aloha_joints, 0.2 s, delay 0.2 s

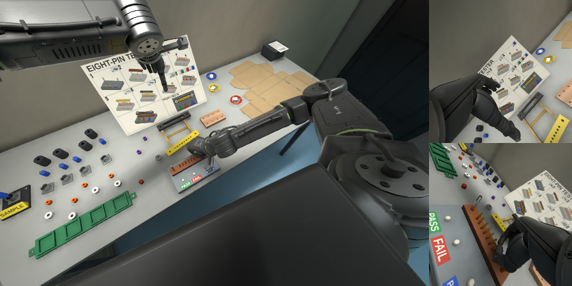R joints 66 47 -108 124 13 -50 69, 404 -74 861, 7 4 -100, 80 60 8, 0, tips 14 31 90, 16 44 92, 6 38 52, -8 35 47, -18 35 42. L joints 111 10 -106 89 74 -71 84, 567 -47 1120, 0 0 -100, -100 0 0, 81, tips 13 10 103, 18 -89 104, 3 -90 105, -11 -90 102, -24 -88 86. Torso joints 780. Base. Camera 116 -28 1434, 47 -21 -86, -40 -92 0
[1.945, 0.171, -1.856, 1.545, 1.297, -1.244, 1.459, 1.00, 0.013, 0.010, 0.103, 0.018, -0.089, 0.104, 0.003, -0.090, 0.105, -0.011, -0.090, 0.102, -0.024, -0.088, 0.086, 1.149, 0.828, -1.884, 2.169, 0.234, -0.866, 1.212, 0.00, 0.014, 0.031, 0.090, 0.016, 0.044, 0.092, 0.006, 0.038, 0.052, -0.008, 0.035, 0.047, -0.018, 0.035, 0.042, 0.780, 0.000, 0.000, 0.000]

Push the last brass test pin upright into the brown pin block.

[1.945, 0.171, -1.856, 1.545, 1.297, -1.244, 1.458, 1.00, 0.013, 0.010, 0.103, 0.018, -0.089, 0.104, 0.003, -0.090, 0.105, -0.011, -0.090, 0.102, -0.024, -0.088, 0.086, 1.147, 0.828, -1.884, 2.167, 0.232, -0.865, 1.212, 0.00, 0.014, 0.035, 0.089, 0.016, 0.039, 0.089, 0.006, 0.038, 0.052, -0.008, 0.035, 0.047, -0.018, 0.035, 0.042, 0.780, 0.000, 0.000, 0.000]
